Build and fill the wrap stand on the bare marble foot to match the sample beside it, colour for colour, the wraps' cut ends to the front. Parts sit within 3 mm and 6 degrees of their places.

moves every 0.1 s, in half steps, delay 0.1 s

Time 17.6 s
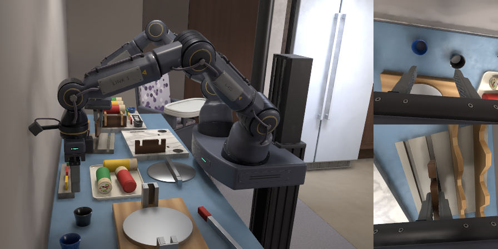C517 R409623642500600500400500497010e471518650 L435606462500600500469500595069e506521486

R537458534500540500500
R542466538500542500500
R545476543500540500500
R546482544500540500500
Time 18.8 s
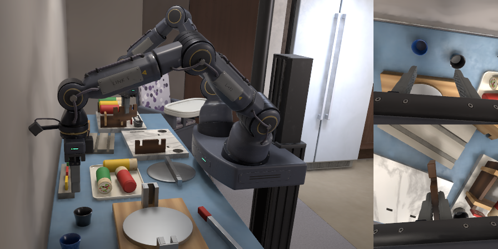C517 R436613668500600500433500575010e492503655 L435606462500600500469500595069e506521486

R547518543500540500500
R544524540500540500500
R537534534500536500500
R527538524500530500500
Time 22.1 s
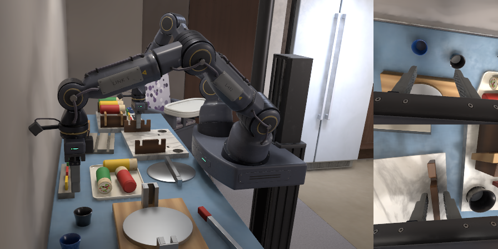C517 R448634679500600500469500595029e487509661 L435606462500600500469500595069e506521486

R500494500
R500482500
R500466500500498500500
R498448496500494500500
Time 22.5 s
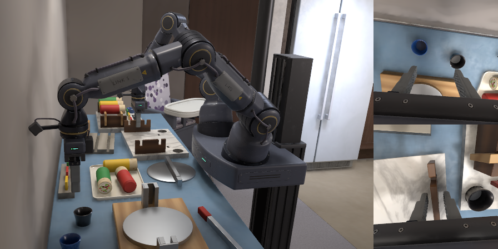C517 R447632679500600500469500595029e487509660 L435606462500600500469500595069e506521486

R491434489500486500504
R478440480500476500500
R466456472500466500500
R454472464500462500500
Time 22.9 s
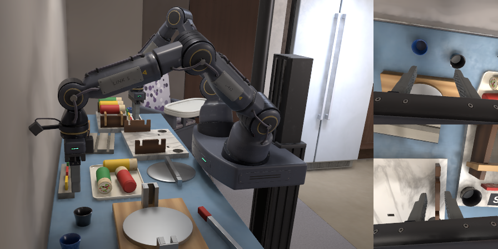C517 R444620677500600500458500591033e493503658 L435606462500600500469500595069e506521486

R451480461500462500500
R451486459500462500500
R451490459500460500500
R451492459500460500500
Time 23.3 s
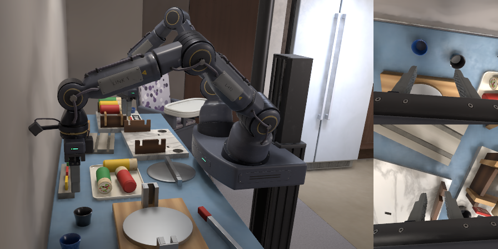C517 R434616669500600500434500575033e491504656 L435606462500600500469500595069e506521486

R451494461500462500500
R450496460500462500500
R450498460499462501500
R451500459499460501500
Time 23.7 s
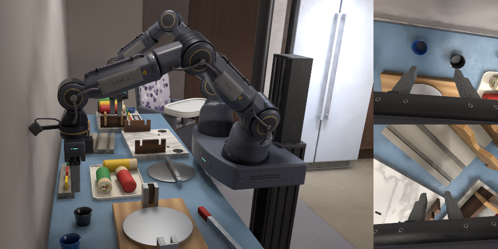C517 R423616660500600500416500554033e485507654 L435606462500600500469500595069e506521486

R451500459500460500500
R450500460500462500500
R450502460500462500500
R451504461499462501500
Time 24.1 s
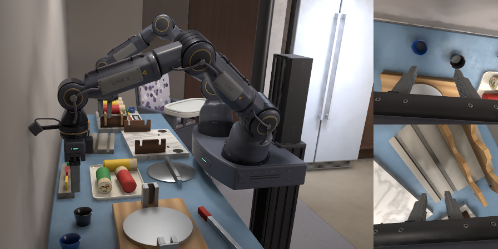C517 R412616652500600500404500529033e478512653 L435606462500600500469500595069e506521486

R453506460499462501500
R453510460500462500500
R453514460501462501500
R457520467501466501500
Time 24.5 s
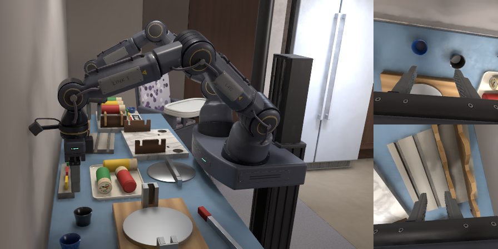C517 R402618644501600500400501501033e471519650 L435606462500600500469500595069e506521486

R468524473499472501500
R479526484499482501500
R491522492500492500500
R498514496
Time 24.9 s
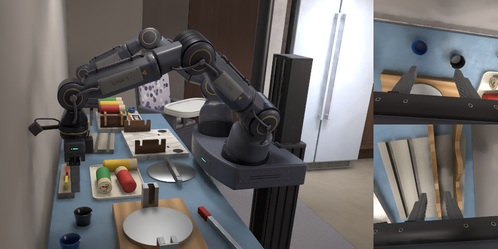C517 R395623639500600500401500484033e465527647 L435606462500600500469500595069e506521486

hold
R501498501500500503500
hold
hold
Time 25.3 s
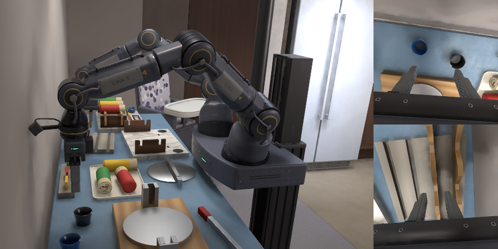C517 R395624639500600500401500483033e464528647 L435606462500600500469500595069e506521486

R503516500
R504534498
R504552498
R503558500
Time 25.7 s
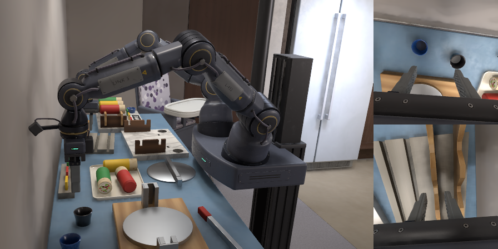C517 R395629639500600500401500483033e463529647 L435606462500600500469500595069e506521486

R501552501
R501536501500500500500
R501518501
hold
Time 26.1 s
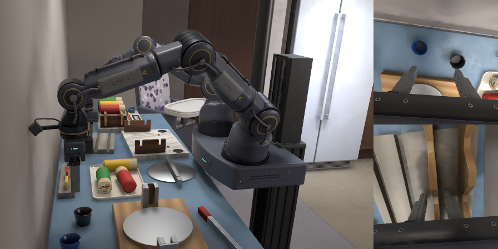C517 R395639639500600500401500483033e460535647 L435606462500600500469500595069e506521486

hold
R503496500500500500468
hold
R501498499
hold
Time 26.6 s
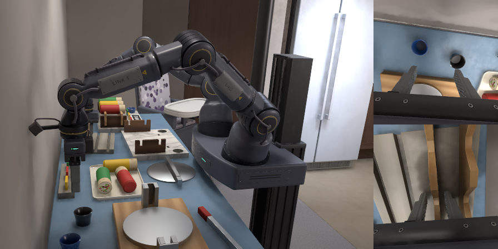C517 R395639639500600500401500483033e460536647 L435606462500600500469500595069e506521486

hold
hold
hold
hold
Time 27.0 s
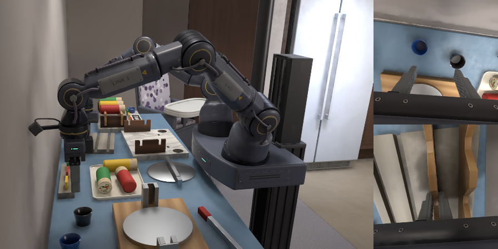C517 R395639639500600500401500483010e459536647 L435606462500600500469500595069e506521486

R503496500
R503484500
R501466501
R503436500
R504410498500498500500
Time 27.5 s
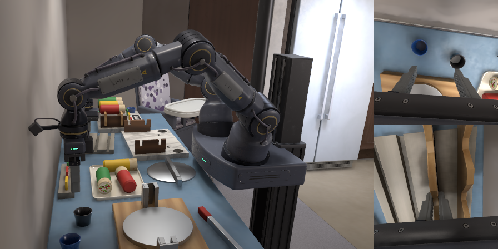C517 R395635639500600500401500483010e460534647 L435606462500600500469500595069e506521486

R511396499500496500500
R523392502500494500500
R541398502500494500500
R560406503500494500500
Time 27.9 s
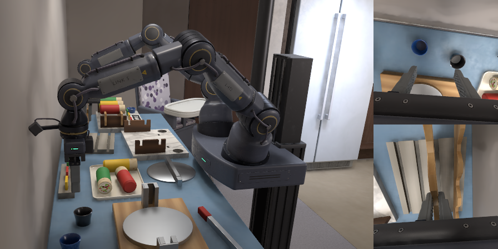C517 R398614639500600500402500480010e467523648 L435606462500600500469500595069e506521486

R580426505500494500500
R594448507499494499500
R605468506500494497500
R608486506
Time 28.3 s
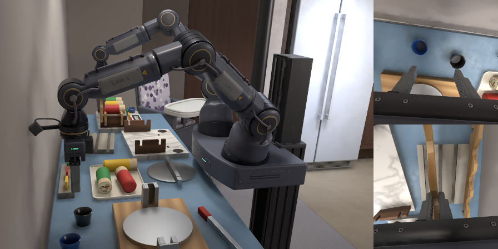C517 R415601640500600499403499476010e482508651 L435606462500600500469500595069e506521486

R609502507500494500500
R609514507500494500500
R604532508500494500500
R592548505499494499500
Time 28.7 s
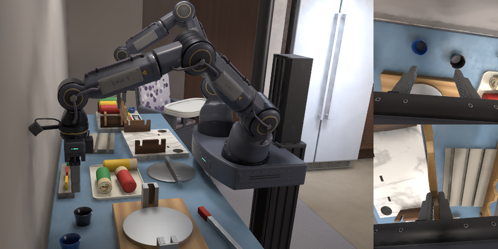C517 R437602641500600500404500472010e498498653 L435606462500600500469500595069e506521486

R567560504
R543562504501496499500
R520546502
R508530500
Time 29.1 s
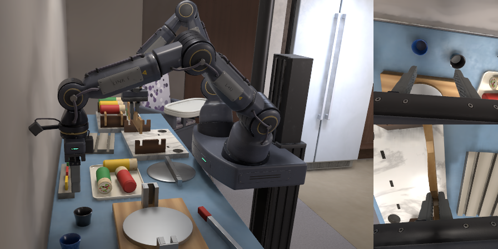C517 R449614642500600500405500469010e501497654 L435606462500600500469500595069e506521486

R503514500
hold
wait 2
R503500500
R503504500497500500500
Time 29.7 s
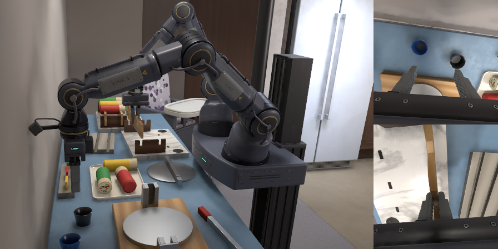C517 R449617642500600500405500469010e498499654 L435606462500600500469500595069e506521486

R503508500
R500510500
R501510501
R501510501
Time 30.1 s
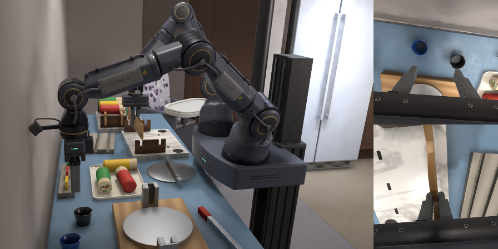C517 R449619642500600499405500469010e497500655 L435606462500600500469500595069e506521486

R503508500
R503508500
R503508500
R503510500
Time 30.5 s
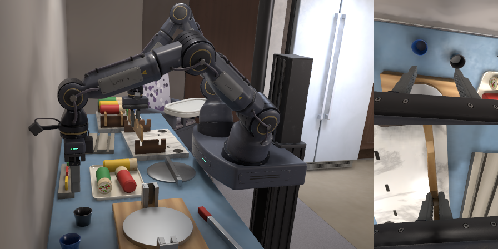C517 R449621642500600499405500469010e495501655 L435606462500600500469500595069e506521486

R503510500
R500510500
R500508500
R501508501
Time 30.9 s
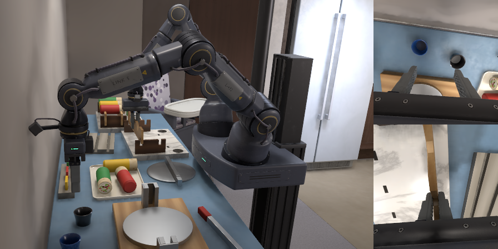C517 R449624642500600499405500469010e493502655 L435606462500600500469500595069e506521486

R503508500
R503510500
R503510500
R501510501
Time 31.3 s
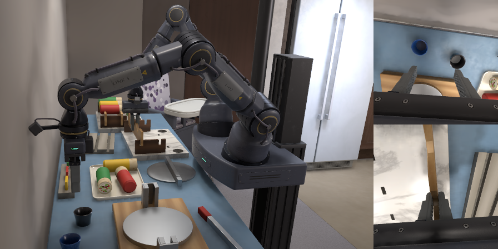C517 R449626642500600499405500469010e492503655 L435606462500600500469500595069e506521486

R501508501
R501508501
R503508500
R501510499
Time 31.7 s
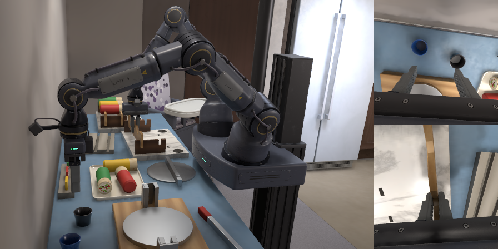C517 R449628642500600499405500469010e490504655 L435606462500600500469500595069e506521486

R501508499
R501508501
R501508501
R503510500
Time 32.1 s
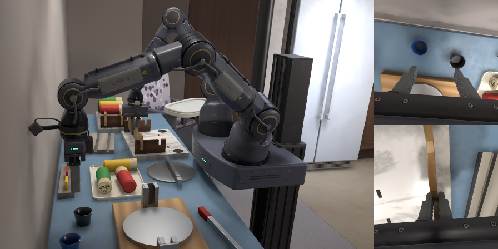C517 R449631642500600499405500469010e488505655 L435606462500600500469500595069e506521486

R501508499
hold
hold
R501498501500500500500
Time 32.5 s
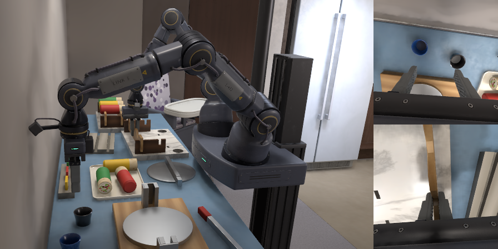C517 R449632642500600499405500469010e487506655 L435606462500600500469500595069e506521486

hold
hold
hold
R503498500500500500518
hold
